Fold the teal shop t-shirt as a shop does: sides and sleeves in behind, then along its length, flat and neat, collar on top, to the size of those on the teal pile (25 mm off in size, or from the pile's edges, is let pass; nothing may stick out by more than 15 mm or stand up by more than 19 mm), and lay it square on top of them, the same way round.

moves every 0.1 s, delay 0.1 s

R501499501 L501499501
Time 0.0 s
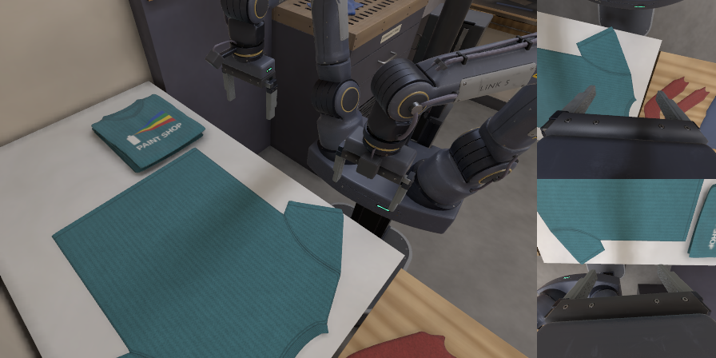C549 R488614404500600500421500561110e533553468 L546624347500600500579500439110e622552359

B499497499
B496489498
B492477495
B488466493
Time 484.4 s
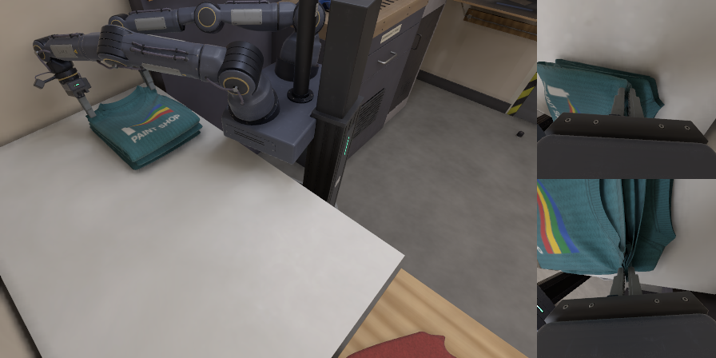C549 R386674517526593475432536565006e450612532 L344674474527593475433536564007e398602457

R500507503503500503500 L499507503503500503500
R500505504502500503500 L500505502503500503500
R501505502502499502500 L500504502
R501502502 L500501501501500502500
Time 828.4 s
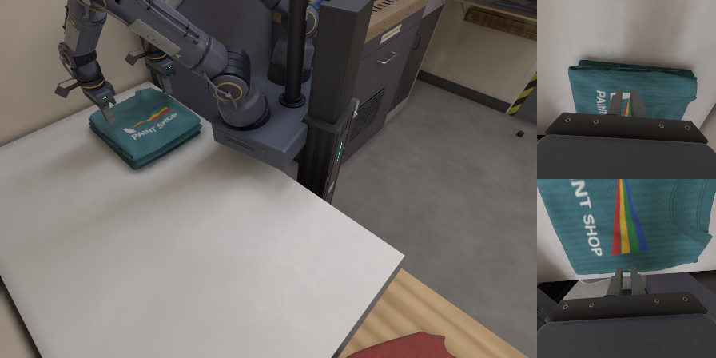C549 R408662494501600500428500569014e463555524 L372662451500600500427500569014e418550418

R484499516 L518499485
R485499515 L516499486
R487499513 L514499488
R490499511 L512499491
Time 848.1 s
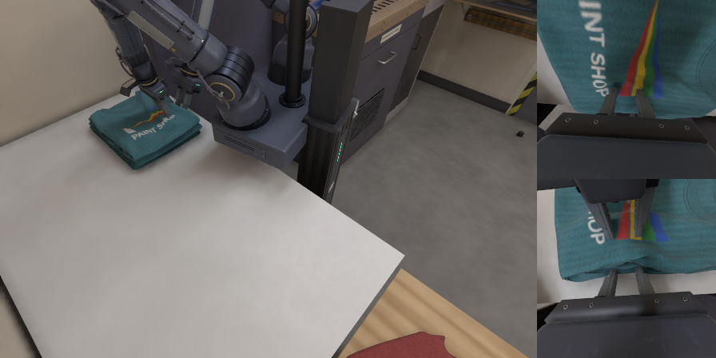C549 R416680494466586463427500569033e462560543 L405674482512599512427500569033e414551435

L495492494497500503500
L494496493496500504500
L494501493496500504500
L495505493497500503500
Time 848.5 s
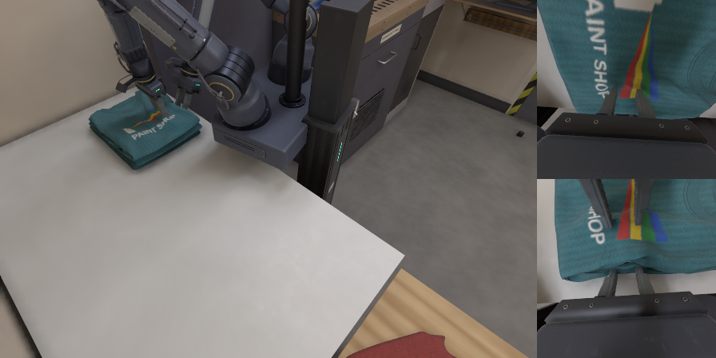C549 R416680494466586463427500569033e462560543 L403672480507599508427499569033e416549435

L495507494498500502500
L497508496
L499507498
L499507498
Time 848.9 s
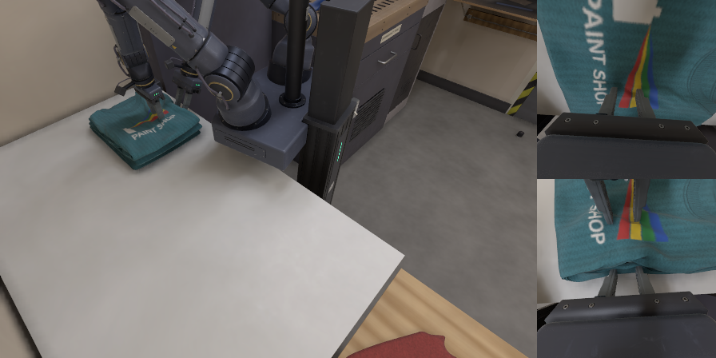C549 R416680494466586463427500569033e462560543 L400675478505600506427500569033e415550437

L499508498
L500507499
L501506500
hold
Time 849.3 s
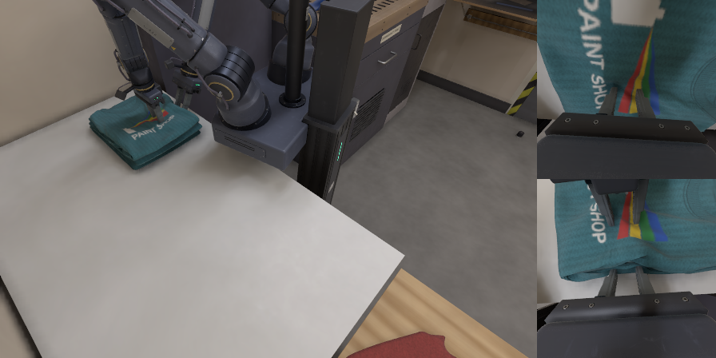C549 R416680494466586463427500569033e462560543 L400678477505600506427500569033e413552438

hold
hold
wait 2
L501499501499500500500
L501500501
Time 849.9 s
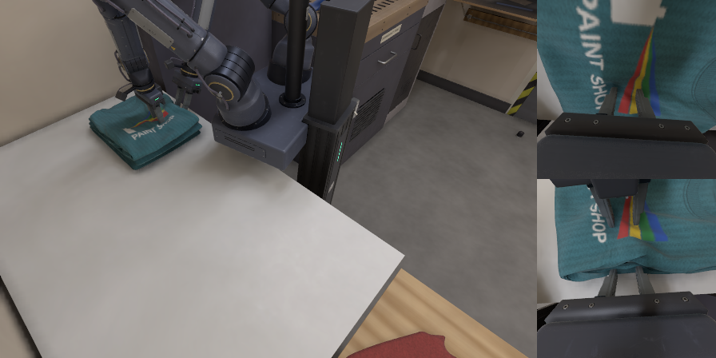C549 R416680494466586463427500569033e462560543 L400679477505600506427500569033e413552438

L502501500
L501502500
hold
L501501500
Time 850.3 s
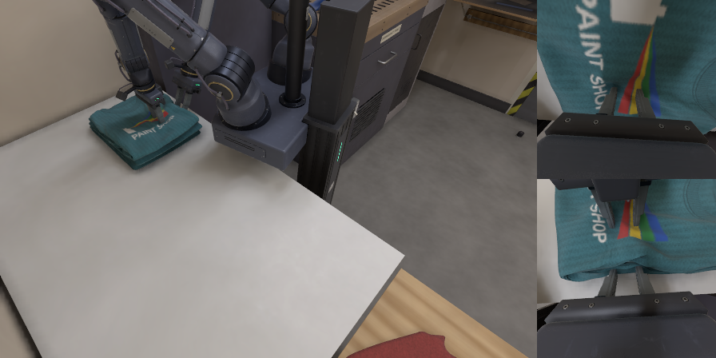C549 R416680494466586463427500569033e462560543 L400679477505600505427500569033e413552439

L501502500
hold
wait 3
R502499501 L501497500
R504499503 L501493500
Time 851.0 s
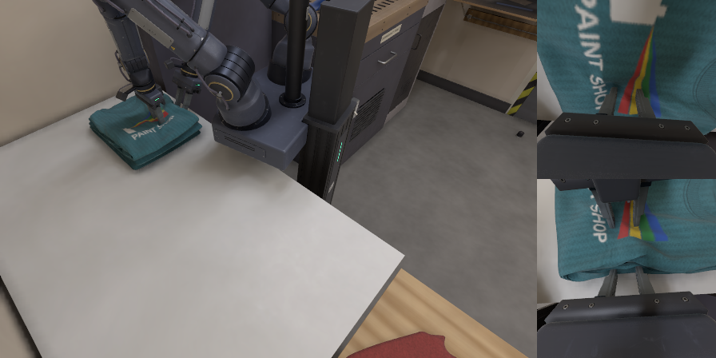C549 R416680494466586463427500569033e462560543 L400679477505600505427500569033e412553439

R506498505 L502491500
R506497506501501500500 L502489500
R506496506 L501488500
R505495504501500499500 L500488499
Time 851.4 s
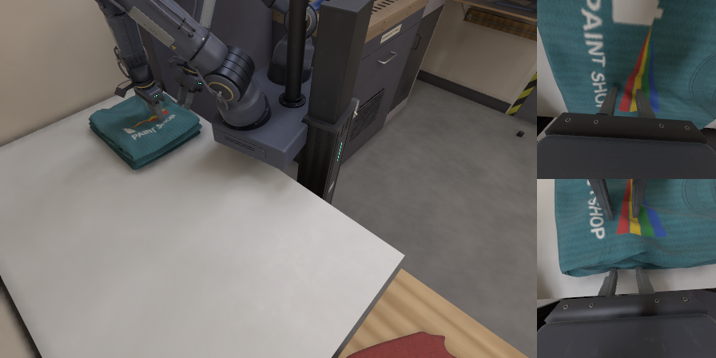C549 R418679496465587464428500569033e463559544 L400675477505600505427500569033e414550438

R504494503501500498500 L501489499
R502492502502500498500 L500489498
R502489501504500497500 L498489495500500501500
R502486501506500495500 L495488490
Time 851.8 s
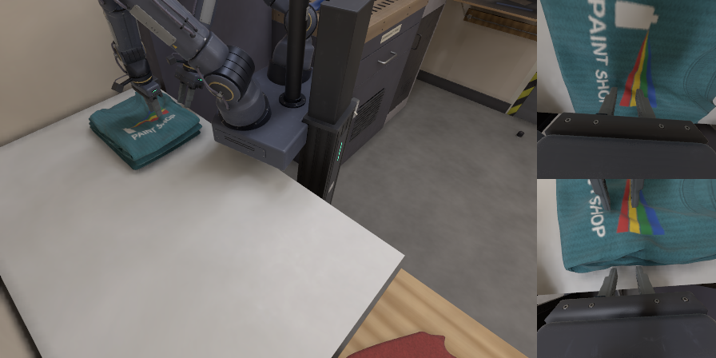C549 R419677497468588466428500569033e465557544 L400671476505600505427500569033e417548435

R503485501507500493500 L493488485499500501500
R502485501508500493500 L490488480
R502489500508500492500 L487490478499500501500
R499492499509500492500 L486490475499500501500
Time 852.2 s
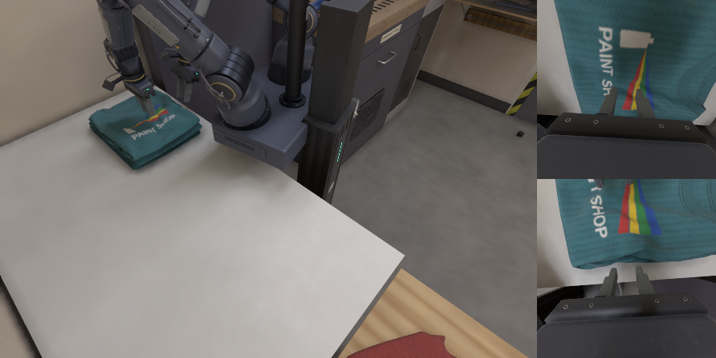C549 R420671497477594476428500569033e469551538 L396666470504600504427500569033e421545429

R495495495509500492500 L487492476499500501500
R492496490509500492500 L488494477498500501500
R491496488508500493500 L487496478
R491497488507500493500 L486496477499500501500
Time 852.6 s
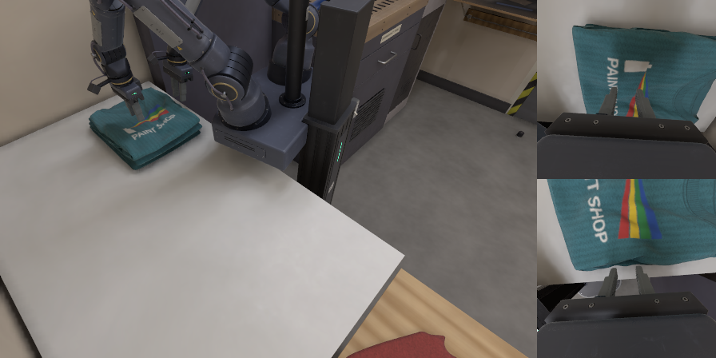C549 R417669494489599488428500569033e468550529 L389663459502600502427500569033e423544424

R492498491506500494500 L487497476499500502500
R494499493505500496500 L487497477
R496502495504500497500 L488497479499500501500
R497505496503500498500 L489497481499500501500
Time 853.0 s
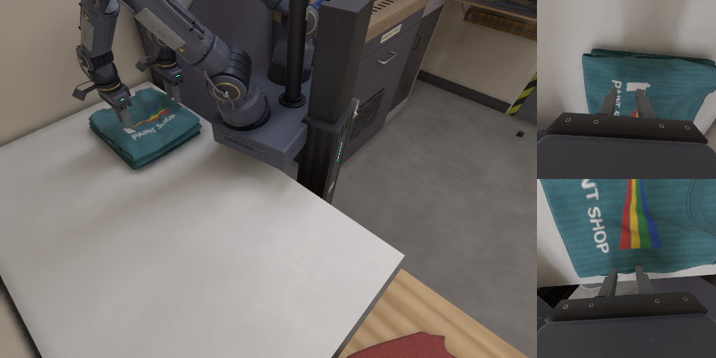C549 R413668491497600497428500569033e464554521 L383662449501600501427500569033e424544419

R498507497502500499500 L492498487
R499508498501500499500 L496499492
R500508499501500499500 L499499496499500500500
R500508499
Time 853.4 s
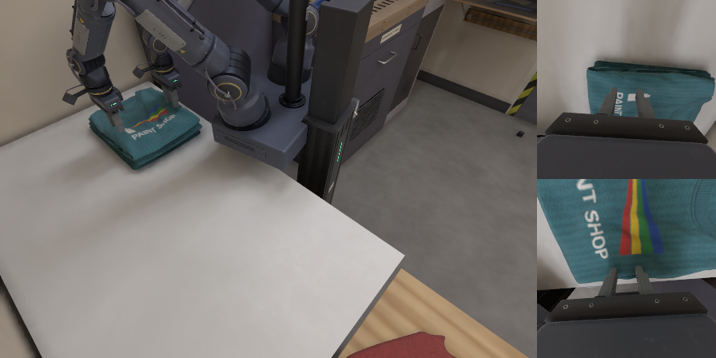C549 R412671489500600499428500569033e461557518 L380662444500600500427500569033e425545417

R501505500
R501503501
R502503501
R502503501
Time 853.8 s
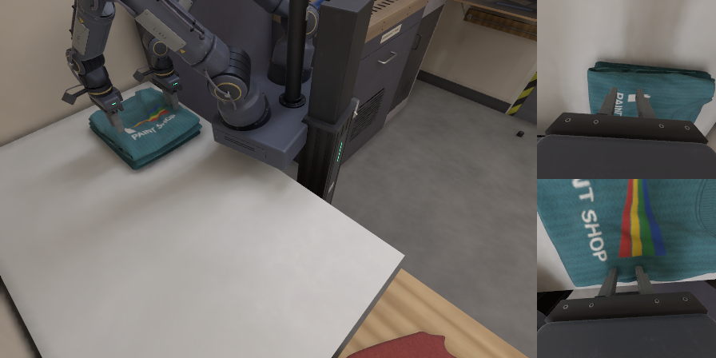C549 R412674489500600500428500569033e460559517 L379662444500600500427500569033e424545417

R502502501
R502502501
R502502501
R502502502
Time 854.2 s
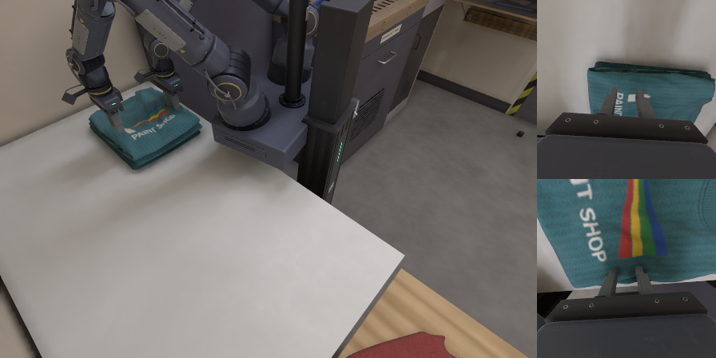C549 R412675489500600500428500569033e459560517 L379662444500600500427500569033e424545417

R503502502
R503502503
R504502503
R504502503
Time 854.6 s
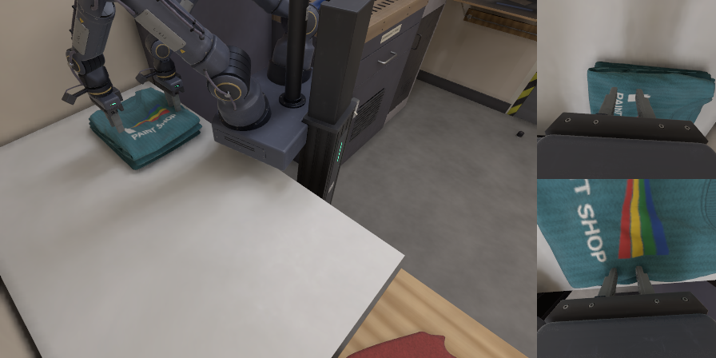C549 R413676490500600500428500569033e459560517 L379662444500600500427500569033e424545417

R504502503
R503502503
R503501502
hold
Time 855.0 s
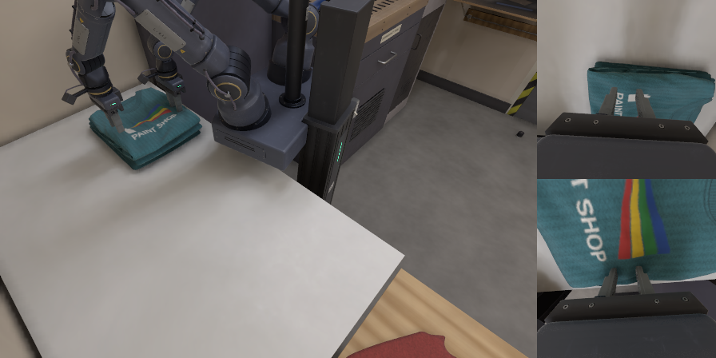C549 R414677491500600500428500569033e459560518 L379662444500600500427500569033e424545417

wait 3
R502501501
R502503502
R502503502
R502502501
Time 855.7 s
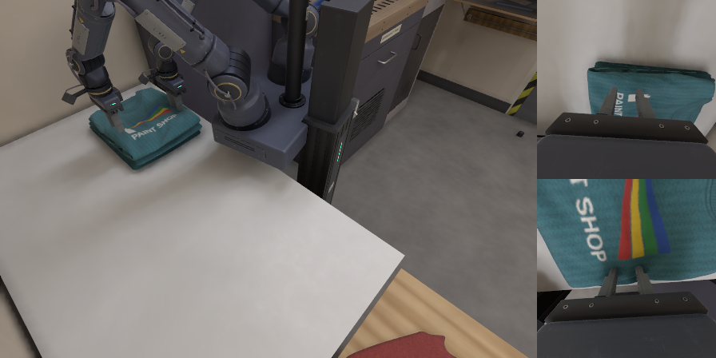C549 R414678492500600500428500569033e459560518 L379662444500600500427500569033e424545417

R502502500
R501502500
R501502501
R502502501
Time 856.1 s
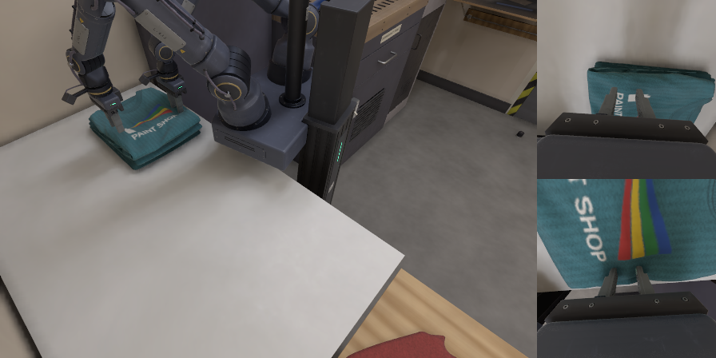C549 R414678492500600500428500569033e459560518 L379662444500600500427500569033e424545417

R502503501
hold
R501503501500500499500
hold
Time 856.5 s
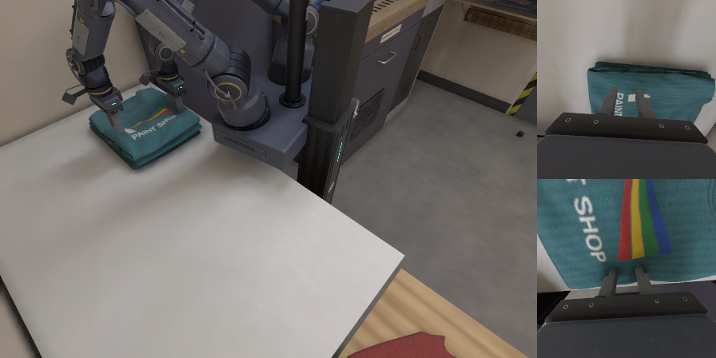C549 R414679492500600500428500569033e459560518 L379662444500600500427500569033e424545417

hold
hold
R502503501
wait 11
R502499501
R502494501
R502490501
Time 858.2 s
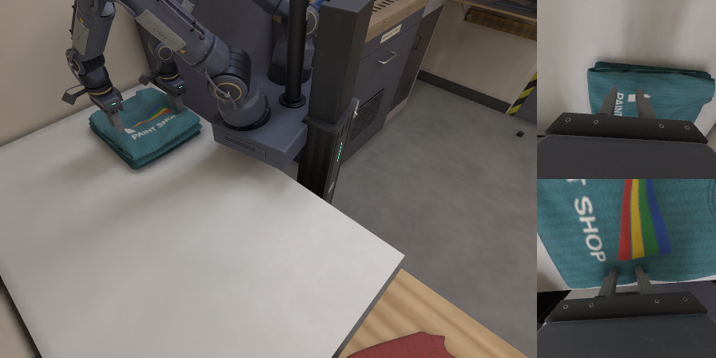C549 R414678492500600500428500569033e459560518 L379662444500600500427500569033e424545417

R502487500
R501485499
R501484499
R502485499
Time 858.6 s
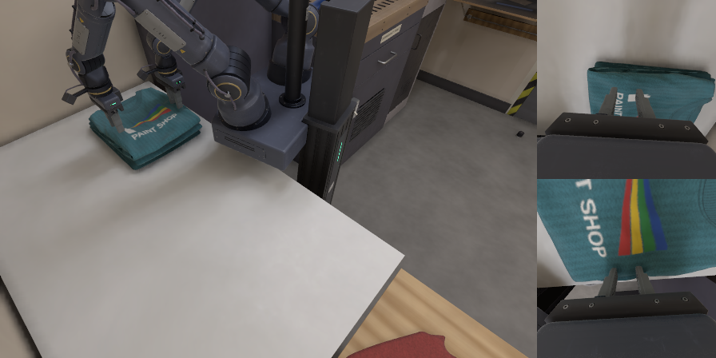C549 R415673492500600500428500569033e461558519 L379662444500600500427500569033e425545417

R504485496
R507486492
R509487489
R510488487
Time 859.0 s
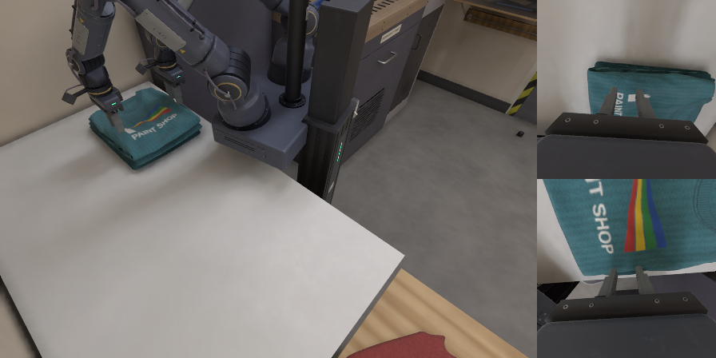C549 R416667489500600500428500569033e464554519 L379662444500600500427500569033e425545417

R511490486
R512492486
R510493488
R506496493
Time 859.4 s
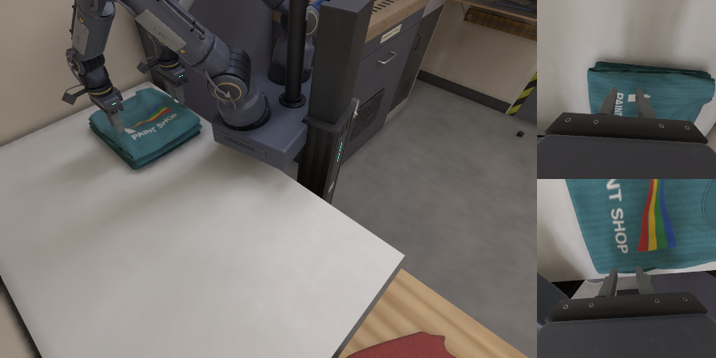C549 R420663483500600500428500569033e467551516 L379662444500600500427500569033e424545417

hold
hold
hold
R497499504 L498499504
R493499508 L495499507
